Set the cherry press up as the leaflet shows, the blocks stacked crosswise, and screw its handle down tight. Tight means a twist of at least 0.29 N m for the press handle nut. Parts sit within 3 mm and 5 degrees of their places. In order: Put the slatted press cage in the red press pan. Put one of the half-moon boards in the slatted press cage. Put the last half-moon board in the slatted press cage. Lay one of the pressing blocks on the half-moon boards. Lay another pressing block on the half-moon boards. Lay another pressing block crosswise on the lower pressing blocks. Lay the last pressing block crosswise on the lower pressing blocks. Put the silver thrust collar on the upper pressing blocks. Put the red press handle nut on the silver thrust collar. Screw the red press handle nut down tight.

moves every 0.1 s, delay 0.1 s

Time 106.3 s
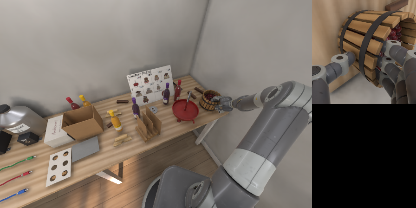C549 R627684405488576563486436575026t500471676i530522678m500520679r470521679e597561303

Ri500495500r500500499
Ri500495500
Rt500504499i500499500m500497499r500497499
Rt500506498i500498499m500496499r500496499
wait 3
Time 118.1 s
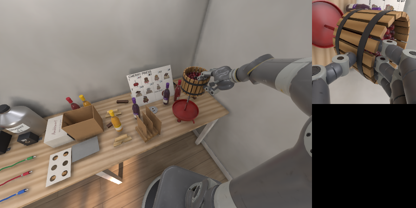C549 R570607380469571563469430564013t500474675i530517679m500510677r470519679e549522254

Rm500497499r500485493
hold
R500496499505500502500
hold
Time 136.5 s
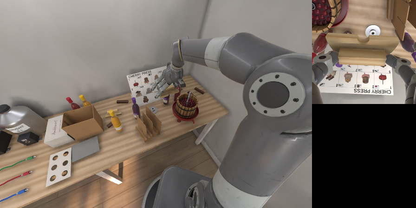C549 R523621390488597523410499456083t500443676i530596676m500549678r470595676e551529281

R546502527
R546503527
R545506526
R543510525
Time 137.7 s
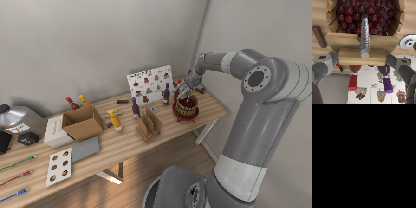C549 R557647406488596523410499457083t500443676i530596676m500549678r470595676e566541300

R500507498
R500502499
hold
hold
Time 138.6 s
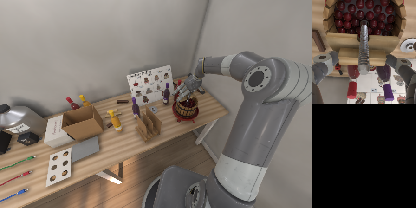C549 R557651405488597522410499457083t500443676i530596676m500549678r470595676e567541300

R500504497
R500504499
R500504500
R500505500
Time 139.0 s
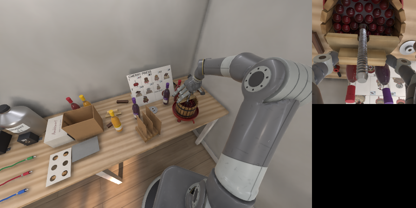C549 R557653404488597522410499456083t500443676i530596676m500549678r470595676e567542300

R500505500
R501505500
R501504500
R500505500
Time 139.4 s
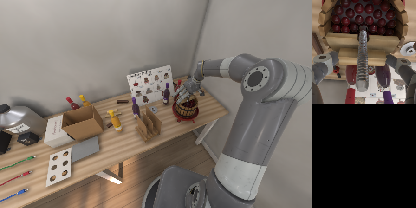C549 R558655404488597522410499456083t500443676i530596676m500549678r470595676e568543301

R500505500
R500505500
R500505500
R500505500
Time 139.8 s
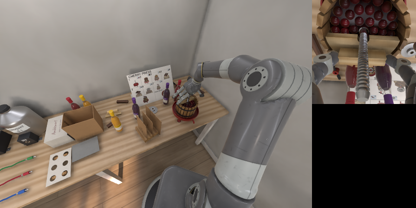C549 R558657404488597522410499456083t500443676i530596676m500549678r470595676e568543302

R500505501
R500504500
R500503500
R500502500500500501500
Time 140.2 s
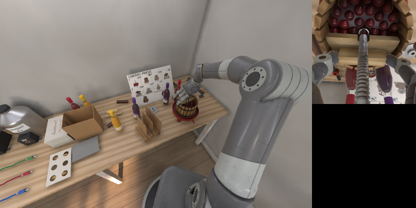C549 R557659404488597522410499456083t500443676i530596676m500550678r470595676e568544303

hold
hold
R501499501
R501498501
hold
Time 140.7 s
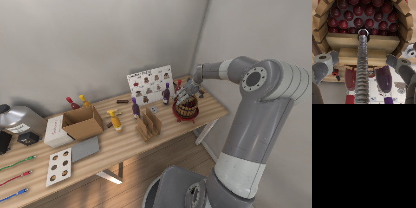C549 R557659404487597522410498456083t500443676i530596676m500550678r470595676e569544303

R502499500
R502501500
hold
R501502501
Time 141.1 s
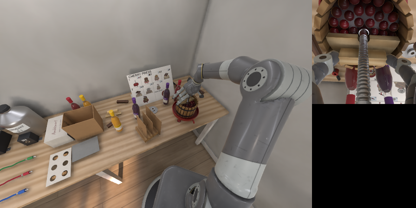C549 R558659404487597522410498456083t500444676i530596676m500550678r470595676e569544303

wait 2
R501501501t500512499m500481498
R501500500t500499500m500499500
R501499500t500498500m500501500
R501498500t500497501m500501500
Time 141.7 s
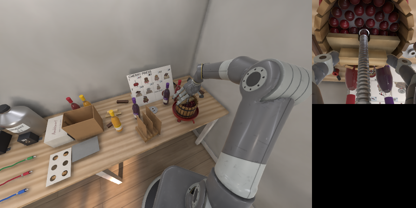C549 R558659404488597522410499456086t500444676i530596676m500553678r470595676e569544303

R501496501t500495501m500502500
R501495501t500488501i500508496m500509500r500508496
R500492500t500482500i500517490m500515500r500517491
R499491500t500481499i500517490m500512500r500522486
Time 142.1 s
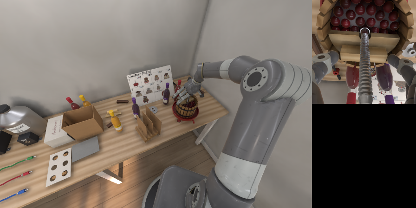C549 R558657404487597522410498456098t500437677i530600674m500559678r470599675e568543302

R500494500t500490499i500516489m500505500r500519487
R500498500t500499499i500514490r500512491
Rt500505499i500510492r500507494
Rt500507500i500506495r500504497
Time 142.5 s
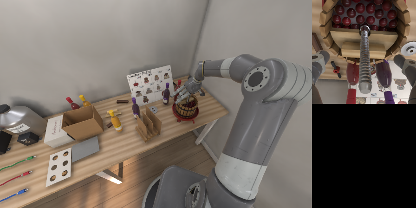C549 R558655404487597522410498456119t500425676i530620661m500567678r470622660e568543301

Rt500505500i500503497
Rt500503500r500503497
R500496500
R500488499
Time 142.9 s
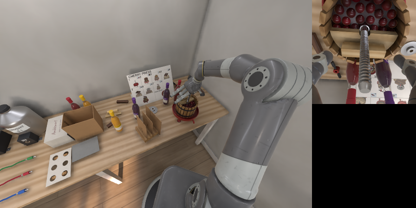C549 R558655404487597522410498456113t500431676i530624657m500567678r470624658e568543301

R500476499
R501466500
R501460500
R500457500
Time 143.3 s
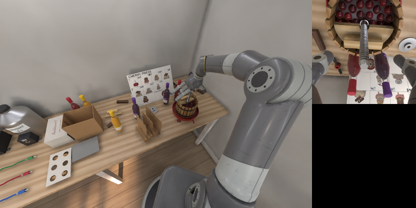C549 R558643404487597522410498456112t500431676i530624657m500567678r470625657e566539296

R500459500499500500500
R500465501
R500473501
R500480500
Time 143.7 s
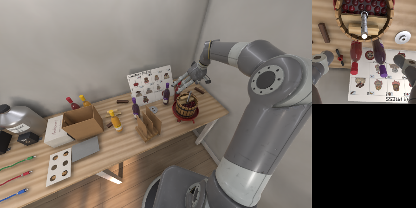C549 R558626404487597522410498456112t500431676i530624657m500567678r470625657e564536293

R500488500
R500495500
hold
hold
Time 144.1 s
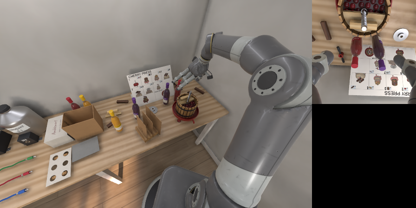C549 R558622404487597522410498456112t500431676i530624657m500567678r470625657e564536292

R500500500
B503500503
B512500514
B525501528
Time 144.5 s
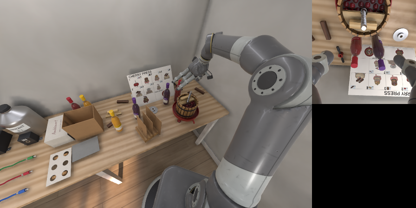C549 R558621405487597522410498456112t500431676i530624657m500567678r470625657e564536293

R499502502 B538501542
R498502502 B548502552
B556503562
R498500501500499500500 B560504567
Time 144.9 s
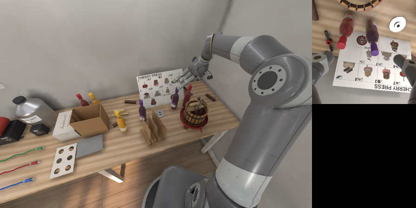C549 R557622404487597522410498456112t500431676i530624657m500567678r470625657e564536289

B562504567
B560504565
B555503560
B548502551
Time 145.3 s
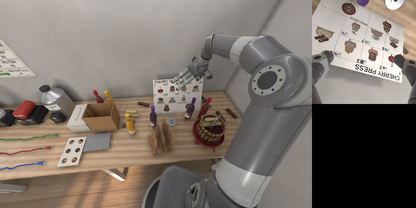C549 R557622404487597521411498455112t500431676i530624657m500567678r470625657e564536292

B538502541
R501499499 B526501529
R501498498 B513501513
R503498498500501500500
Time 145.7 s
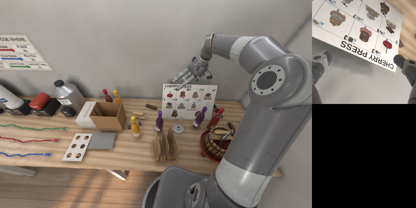C549 R558622404487597521411498455112t500431676i530624657m500567678r470625657e564536292

R502499498
hold
hold
hold
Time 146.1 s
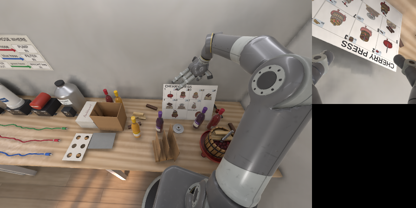C549 R558622404487597521410498456112t500431676i530624657m500567678r470625657e564536292

hold
R491501499500502500500 B500500500
R482503497499506500500
R477503496498510499500
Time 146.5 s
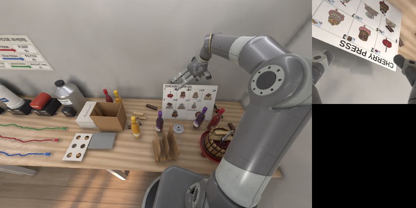C549 R554622404488597521408497460112t500431676i530624657m500567678r470625657e562536292

R478503497498514499500
R479503497498517499500
R480503497498518499500
R479503497498518499500
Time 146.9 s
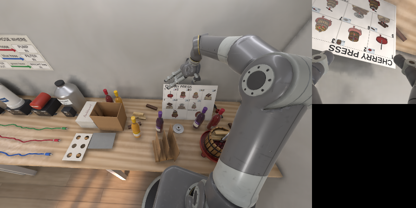C549 R545624403495598520401498484112t500431676i530624657m500567678r470625657e556535292

R479503497497518500500
R480503497497519500500
R480504498497519500500
R480504497497518500500
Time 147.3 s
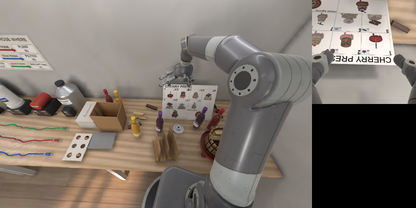C549 R536625401500599517401498513112t500431676i530624657m500567678r470625657e550535295

R480503498498518500500
R480503497498518500500
R480503497497518501500
R480504498497519501500
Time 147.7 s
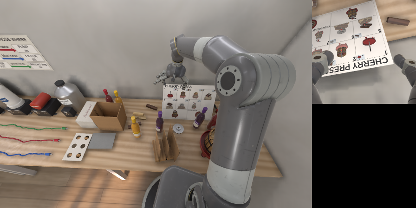C549 R527627400504599512408498540112t500431676i530624657m500567678r470625657e545537297

R480504498498519501500
R480503497498518501500
R481503496498518502500
R480504498498518502500
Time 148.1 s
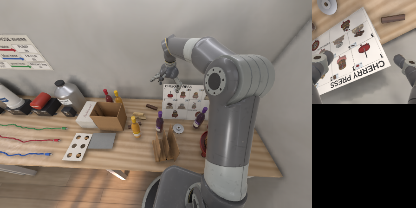C549 R518628399505600508424498565112t500431676i530624657m500567678r470625657e540539300

R480503498498518502500
R480503497498518502500
R481503497498518502500
R481504497499518502500
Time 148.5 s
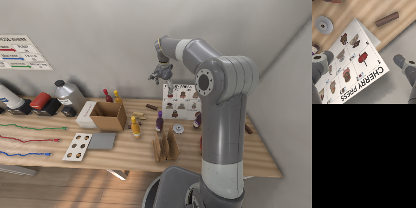C549 R509630398504600504446499584112t500431676i530624657m500567678r470625657e536541303

R480504497499519502500
R480504497499518503500
R481505498499518503500
R482505497499518502500
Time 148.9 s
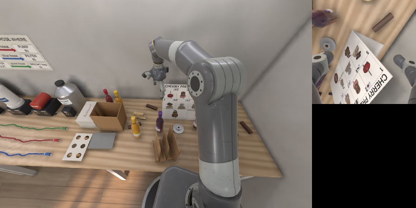C549 R500632396500600501476499597112t500431676i530624657m500567678r470625657e532543304

R481505497500518502500
R480505497500518503500
R481506497500518503500
R482507497500518503500
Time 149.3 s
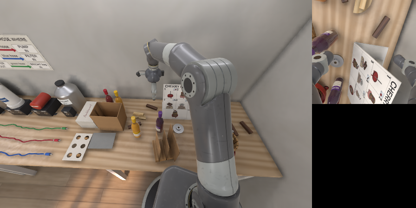C549 R491635395497600501504499600112t500431676i530624657m500567678r470625657e528544304

R482507497500519503500
R482507497501519503500
R483508497501518503500
R482508496501518503500
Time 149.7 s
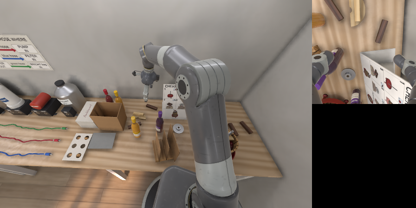C549 R484638394494600503529499596112t500431676i530624657m500567678r470625657e525544304

R482509497501518502500
R483510497501518502500
R484511497501518503500
R485511497502518503500
